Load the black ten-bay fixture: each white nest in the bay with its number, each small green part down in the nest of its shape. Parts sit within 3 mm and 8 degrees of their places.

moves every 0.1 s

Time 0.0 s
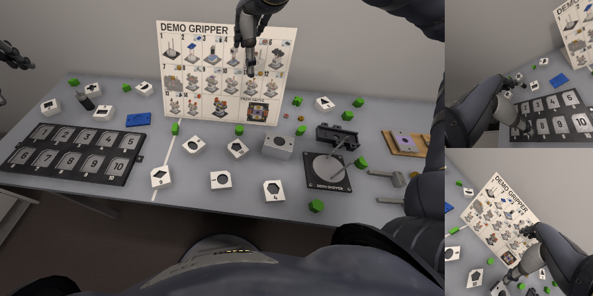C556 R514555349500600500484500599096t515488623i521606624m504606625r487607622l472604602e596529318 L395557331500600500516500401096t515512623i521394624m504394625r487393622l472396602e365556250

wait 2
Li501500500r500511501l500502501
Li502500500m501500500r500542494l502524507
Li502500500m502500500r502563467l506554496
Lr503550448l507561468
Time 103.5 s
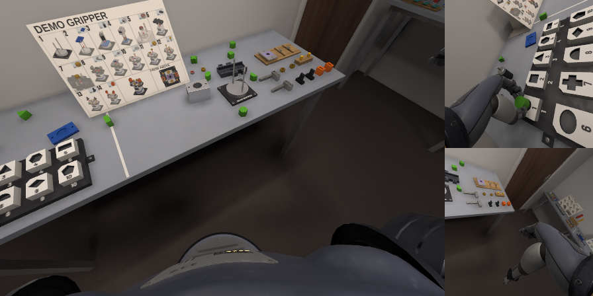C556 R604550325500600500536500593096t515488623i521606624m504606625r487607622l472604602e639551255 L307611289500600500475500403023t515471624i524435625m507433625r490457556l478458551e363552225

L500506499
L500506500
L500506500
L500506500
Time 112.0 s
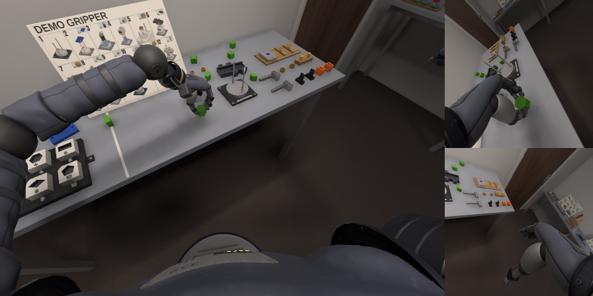C556 R604550325500600500536500593096t515488623i521606624m504606625r487607622l472604602e639551255 L484607362500600501424501435024t515474624i524434625m507435625r490460558l479460553e401566299

L438501479499495500500
L438500479499495500500r500499499l500499499
L438500480499495501500
L438500480499495501500
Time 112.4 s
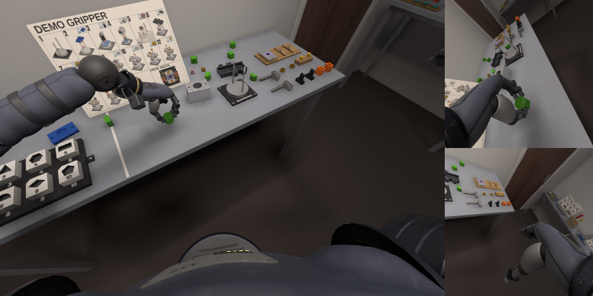C556 R604550325500600500536500593096t515488623i521606624m504606625r487607622l472604602e639551255 L457607353500600501429501429024t515474624i524434625m506435625r490458557l478459552e382565282

L438501480499495500500r499499499
L439500480500495500500e471491452
L439500480500495500500e475488452
L439500479499495500500
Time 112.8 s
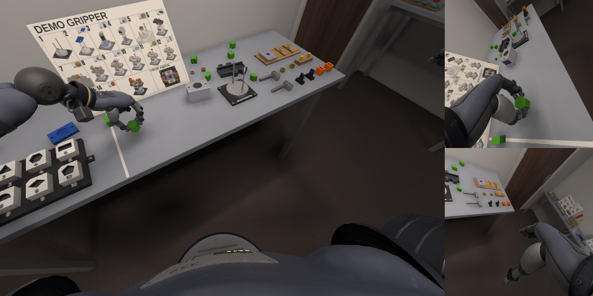C556 R604550325500600500536500593096t515488623i521606624m504606625r487607622l472604602e639551255 L428607343500600501436501424024t515474624i524434625m506435625r490458556l478458551e369562261

L439501479499495500500
L439500480500495500500
L439500480500495500500
L439499481499495500500
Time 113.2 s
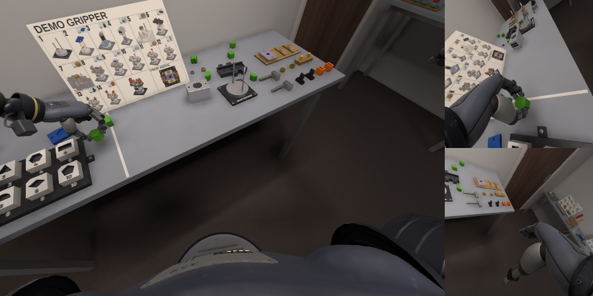C556 R604550325500600500536500593096t515488623i521606624m504606625r487607622l472604602e639551255 L401607334500600501441501419024t515474624i524434625m506435625r490458556l478458551e364558242

L439500480499495501500
L439500480500495501500
L439500480500495500500
L441500481500495500500
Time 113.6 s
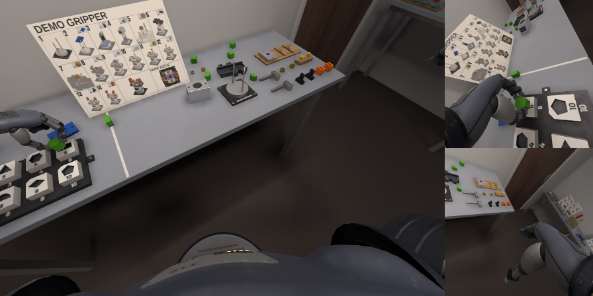C556 R604550325500600500536500593096t515488623i521606624m504606625r487607622l472604602e639551255 L375607326500600500448501415024t515474624i524434625m506435625r490458556l478458551e363553229

L446500482499496500500
L459502486499497500500
L472504491500498500500
L486508496
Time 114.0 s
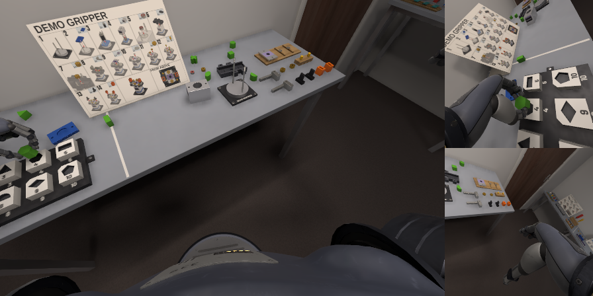C556 R604550325500600500536500593096t515488623i521606624m504606625r487607622l472604602e639551255 L359608320501600500451501413024t515474624i524434625m506435625r490458556l478458551e363551225

L495510498500499501500
L499508500
Lt501479493r500499500
hold
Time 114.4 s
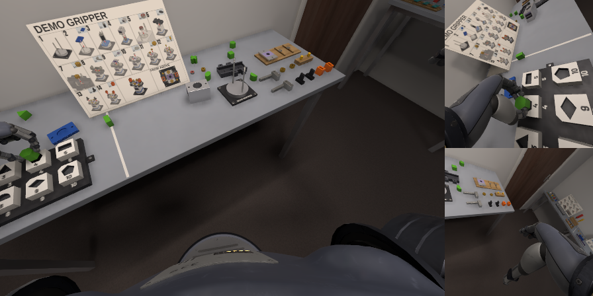C556 R604550325500600500536500593096t515488623i521606624m504606625r487607622l472604602e639551255 L358611320500600500452500412024t515473624i524434625m506435625r490457556l478458551e363552225

hold
L500502500500503500500
L500504500500505500500
L500505500
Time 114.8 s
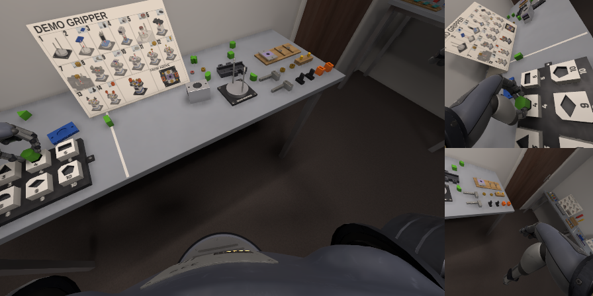C556 R604550325500600500536500593096t515488623i521606624m504606625r487607622l472604602e639551255 L358612320500600500448500415024t515473624i524434625m506435626r490457556l478458551e363552226

L500506500
L500506500500499500500
L500506499
L500505499
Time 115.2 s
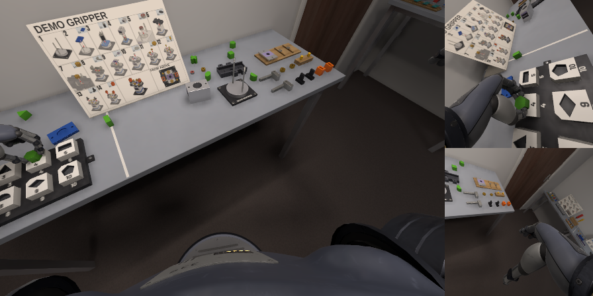C556 R604550325500600500536500593096t515488623i521606624m504606625r487607622l472604602e639551255 L358614320500600500449500414024t515473624i524434625m506435626r490457556l478458551e363553226

L500504500
L500503500
L500501500
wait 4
L500500500t500484496i498508498m500508497
L500499500t500495499i499503499m500503499
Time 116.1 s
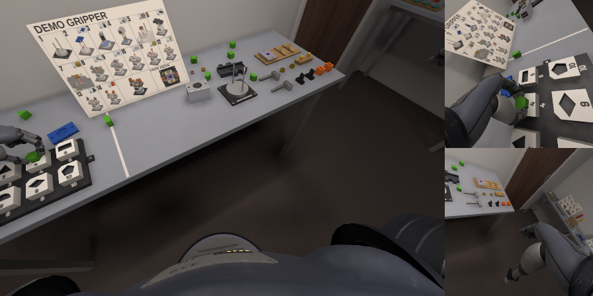C556 R604550325500600500536500593096t515488623i521606624m504606625r487607622l472604602e639551255 L358615320500600500449500414024t515474624i524434625m506435625r490457556l478458551e363553226

Lt500501500i500499500m500499500
L500498500t500502500i501498500m500498500
L500497500t500502500i501497500m500497500
L500495500t500503500i500496500m500496500
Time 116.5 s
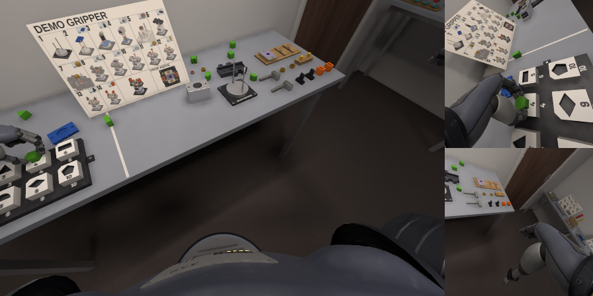C556 R604550325500600500536500593096t515488623i521606624m504606625r487607622l472604602e639551255 L358614320500600500449500414029t515476624i524432625m506432626r490457556l478458551e363553226

L500490500t500507500i500492500m500491500r500502503l500501501
L501484501t500505500m500493500r500501503l501502505
L507475507500502500500r500502506l500501504
L514469515500504500500t500501500i499499500r500500504l500501503
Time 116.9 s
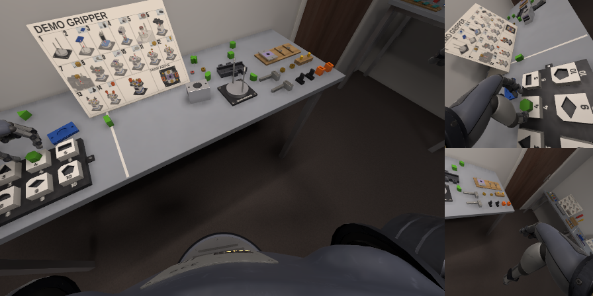C556 R604550325500600500536500593096t515488623i521606624m504606625r487607622l472604602e639551255 L359609321500600500448500414042t515482624i524425625m506424626r490458559l478460554e363552226

L524475526499507500500r500500502l500500502
L533487535499509500500r500500502e500507537
L539496542500511500500r500500502l501500502e504509543
L541498545501511500500r500500502e507511549
